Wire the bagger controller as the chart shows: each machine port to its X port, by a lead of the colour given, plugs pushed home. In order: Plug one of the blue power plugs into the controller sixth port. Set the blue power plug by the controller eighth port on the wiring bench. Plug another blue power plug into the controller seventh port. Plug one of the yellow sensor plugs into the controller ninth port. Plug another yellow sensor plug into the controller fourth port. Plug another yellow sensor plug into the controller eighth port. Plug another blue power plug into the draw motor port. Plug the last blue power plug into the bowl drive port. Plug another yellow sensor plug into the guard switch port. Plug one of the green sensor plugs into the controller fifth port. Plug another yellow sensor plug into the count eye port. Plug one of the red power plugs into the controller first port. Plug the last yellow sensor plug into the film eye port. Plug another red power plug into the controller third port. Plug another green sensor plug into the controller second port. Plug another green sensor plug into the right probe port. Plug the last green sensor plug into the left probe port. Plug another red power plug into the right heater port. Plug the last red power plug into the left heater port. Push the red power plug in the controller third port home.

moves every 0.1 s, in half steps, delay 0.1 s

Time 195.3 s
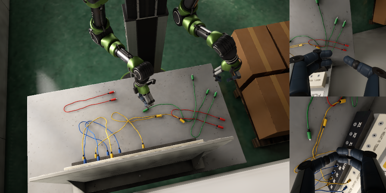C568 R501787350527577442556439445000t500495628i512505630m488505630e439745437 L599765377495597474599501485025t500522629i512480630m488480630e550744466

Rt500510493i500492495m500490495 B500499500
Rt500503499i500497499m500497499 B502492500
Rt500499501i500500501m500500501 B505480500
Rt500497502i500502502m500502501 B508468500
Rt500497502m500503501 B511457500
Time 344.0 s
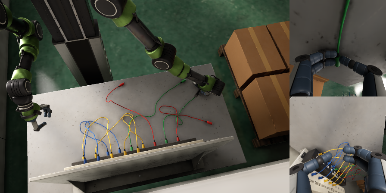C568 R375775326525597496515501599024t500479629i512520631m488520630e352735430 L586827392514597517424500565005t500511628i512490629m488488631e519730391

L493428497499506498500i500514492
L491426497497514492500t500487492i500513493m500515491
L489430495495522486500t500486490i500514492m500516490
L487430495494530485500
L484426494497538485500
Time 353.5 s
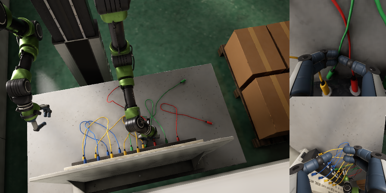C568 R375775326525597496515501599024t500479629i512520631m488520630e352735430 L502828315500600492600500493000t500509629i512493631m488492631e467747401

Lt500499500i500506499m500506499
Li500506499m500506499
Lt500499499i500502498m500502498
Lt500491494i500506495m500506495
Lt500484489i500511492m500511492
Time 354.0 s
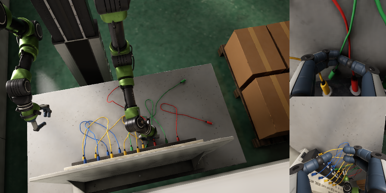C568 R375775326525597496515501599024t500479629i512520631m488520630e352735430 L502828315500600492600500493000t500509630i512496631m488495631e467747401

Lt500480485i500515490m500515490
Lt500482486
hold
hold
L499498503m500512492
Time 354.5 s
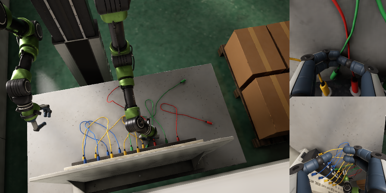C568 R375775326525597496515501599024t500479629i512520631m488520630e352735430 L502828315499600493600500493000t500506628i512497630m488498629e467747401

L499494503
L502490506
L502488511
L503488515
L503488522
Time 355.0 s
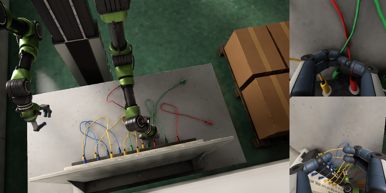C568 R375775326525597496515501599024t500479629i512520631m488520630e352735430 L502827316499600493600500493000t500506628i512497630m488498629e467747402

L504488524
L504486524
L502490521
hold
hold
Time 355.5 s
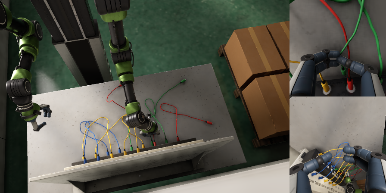C568 R375775326525597496515501599024t500479629i512520631m488520630e352735430 L503824320499600493600500493000t500506628i512497630m488498629e466747407

hold
hold
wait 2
L506490508
L511478516502500499500
L521466527
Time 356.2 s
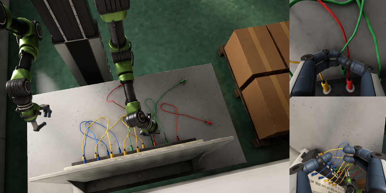C568 R375775326525597496515501599024t500479629i512520631m488520630e352735430 L504824321499600493600500493000t500506628i512497630m488498629e466747407

L528456534502498499500
L541450542500488500500
L552448551500476500500
L566458557500464500500
L573474557500456500500
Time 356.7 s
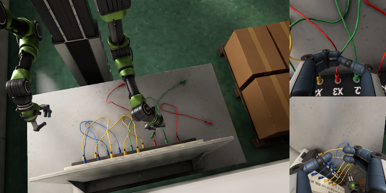C568 R375775326525597496515501599024t500479629i512520631m488520630e352735430 L511814329500600493600500501000t500506628i512497630m488498629e464747412

L573502557500454500500
L566528557502456499500
L548548552502468499500
L529558546
L515556536
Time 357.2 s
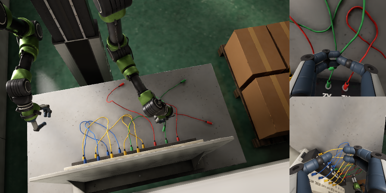C568 R375775326525597496515501599024t500479629i512520631m488520630e352735430 L525818340501600493595501530000t500506628i512497630m488498629e463747411

L506548530
L501536523
L498528518
L498518511
hold
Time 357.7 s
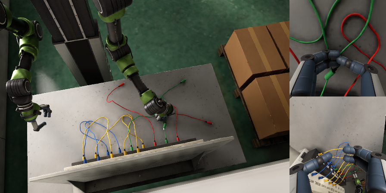C568 R375775326525597496515501599024t500479629i512520631m488520630e352735430 L526827346502600494595500531000t500505628i512497630m488498629e462747412

hold
hold
hold
Lt500487489i500511492m500508494
Lt500500496i500497497m500495498
Lt500517501i500483500m500483501
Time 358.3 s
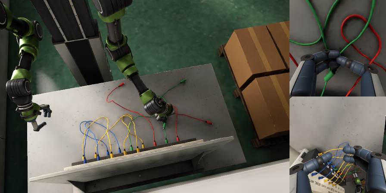C568 R375775326525597496515501599024t500479629i512520631m488520630e352735430 L526827346502600494595500531000t500505628i512496630m488498629e462747413

Lt500521502i500478501m500478502
Lt500522503i500479502m500477502
Lt500512501i500488501m500487501
Lt500505500
Lt500501500
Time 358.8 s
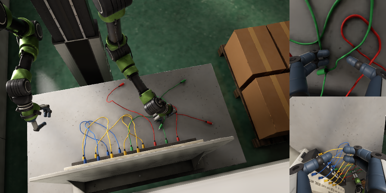C568 R375775326525597496515501599024t500479629i512520631m488520630e352735430 L526827346502600494595500531039t500529629i512473631m488473630e462747413

hold
hold
hold
hold
hold
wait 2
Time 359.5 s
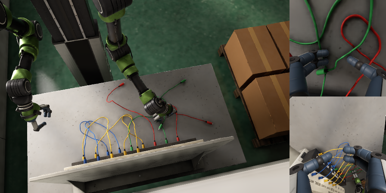C568 R375775326525597496515501599024t500479629i512520631m488520630e352735430 L526827346502600494595500531040t500529629i512472631m488472630e462747413

hold
L499496503
L501494502
L500486500
L500480500
L498478501
hold
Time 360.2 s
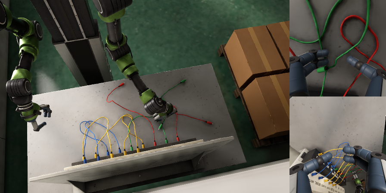C568 R375775326525597496515501599024t500479629i512520631m488520630e352735430 L526825346502600494595500531040t500529629i512472631m488472630e461747413

hold
hold
hold
L499480498t500495500i500505500m500505500
L497464495500502500500
L496456491497514499500t500498500i500501500m500501500
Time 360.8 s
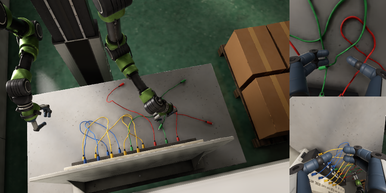C568 R375775326525597496515501599024t500479629i512520631m488520630e352735430 L526822346502600494595500531036t500527629i512474631m488474630e461747413

L494462487494526499500t500495498i500504499m500504499
L494470487493536497500t500500501i500501500m500501500
L491478487492542498500t500495498i500504499m500504499
L493482486492544498500t500501501i500500501m500500501
L491486484490544500500
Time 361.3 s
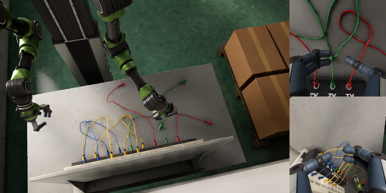C568 R375775326525597496515501599024t500479629i512520631m488520630e352735430 L524816343501599490599500510027t500522628i512478630m488478630e459746417

L493488483490544500500
L492490481491544501500m500499500
L491492480491546501500
L489494481492544503500
L489496481492544503500
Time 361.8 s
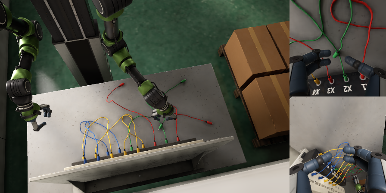C568 R375775326525597496515501599024t500479629i512520631m488520630e352735430 L523814339496599484598500478030t500524629i512477631m488477631e456746419

L492496481491542504500
L491498480491538501500
L491498480492532503500
L494498485496520501500
L497498492
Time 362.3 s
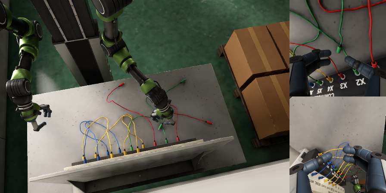C568 R375775326525597496515501599024t500479629i512520631m488520630e352735430 L520813335489598481588500452030t500524629i512477631m488477631e455746419

hold
hold
hold
L501510502507504495500t500498499i500502499m500502499
L503522501514506493500t500492496i500507497m500506497
L504532499524510486500t500497499i500503499m500502499
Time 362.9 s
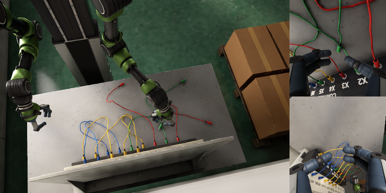C568 R375775326525597496515501599024t500479629i512520631m488520630e352735430 L520814334490598483586500449028t500523629i512478631m488478630e456746418

L506538498528512484500t500491496i500507497m500507498
L503540498525510483500t500500501i500501501m500501501
L502540499518508488500t500503503i500498502m500499502
L502536499512504492500i500496502
L501532502
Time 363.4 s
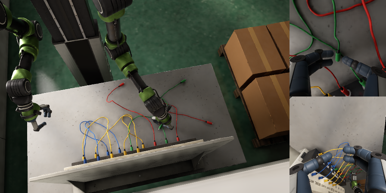C568 R375775326525597496515501599024t500479629i512520631m488520630e352735430 L522822334499600499583500444021t500519629i512482630m488481630e460747415

L501524502
L499518503
L498512501
hold
L500502500
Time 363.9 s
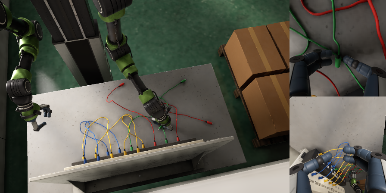C568 R375775326525597496515501599024t500479629i512520631m488520630e352735430 L522827334500600501582500443024t500521630i512480631m488480631e461747413

hold
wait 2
Lt500495500i500504500m500504500
Li500505500m500505500
Lt500495500i500505500m500505500
Lt500495500i500505500m500505500
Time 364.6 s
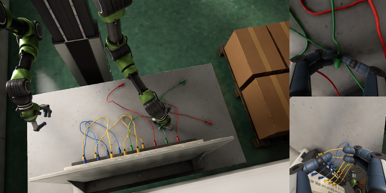C568 R375775326525597496515501599024t500479629i512520631m488520630e352735430 L522827334500600501582500443016t500517630i512483631m488484631e462747413

Lt500495500i500505500m500505500
Lt500495500i500505500m500505500
Lt500500499i500505500m500500499
Lt500496498i500502499m500503499
Lt500492495i500505497m500506497
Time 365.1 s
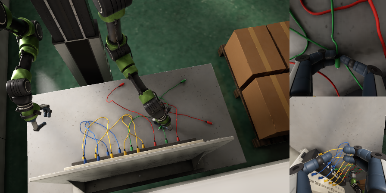C568 R375775326525597496515501599024t500479629i512520631m488520630e352735430 L522827334500600501582500443009t500514630i512489631m488487631e461747413

Lt500488493i500507495m500509495
Lm500509495
hold
hold
L498488501t500485490i500511494m500513493
L498478501t500482487i500514492m500516491
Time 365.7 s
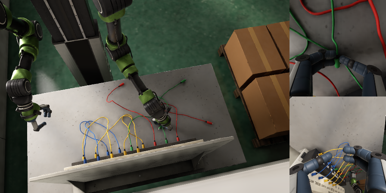C568 R375775326525597496515501599024t500479629i512520631m488520630e352735430 L522827334500600501582500443006t500512629i512489630m488488631e461747413

L498462501t500482486
L500452500
L501450502
L501454502
L498468501
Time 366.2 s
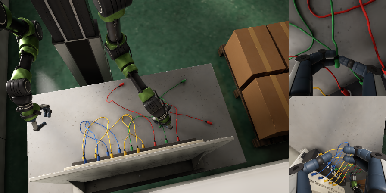C568 R375775326525597496515501599024t500479629i512520631m488520630e352735430 L522820334500600501582500443005t500510627i512489630m488488631e461747414

hold
hold
hold
hold
L501484502
L500466500498496501500
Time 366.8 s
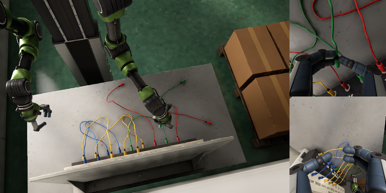C568 R375775326525597496515501599024t500479629i512520631m488520630e352735430 L522816334500600501582500443005t500510627i512489630m488488631e460747415

L499444498497488502500
L494426495494478502500
L487410485492468503500
L480400475488460503500
L470402460488456503500
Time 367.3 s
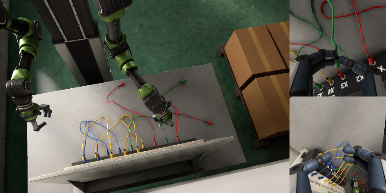C568 R375775326525597496515501599024t500479629i512520631m488520630e352735430 L521804333499600498588500452005t500510627i512489630m488488631e460747416

L460412445488454503500
L447430430487454502500
L442448419487452502500
L442468411487454502500
L448482410488456501500
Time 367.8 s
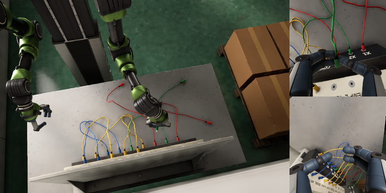C568 R375775326525597496515501599024t500479629i512520631m488520630e351735430 L512788321500599488599498483005t500510627i512489630m488488631e465747410

L458498417490466500500
L470508428493476500500
L484516445496486501500
L494518460
L500514478
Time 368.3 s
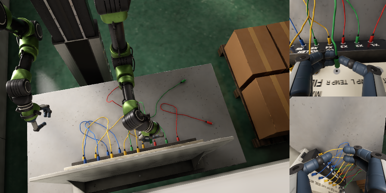C568 R375775326525597496515501599024t500479629i512520631m488520630e351735430 L504787305504598482600498507005t500510627i512489630m488488631e468747397

hold
hold
hold
L498498501
hold
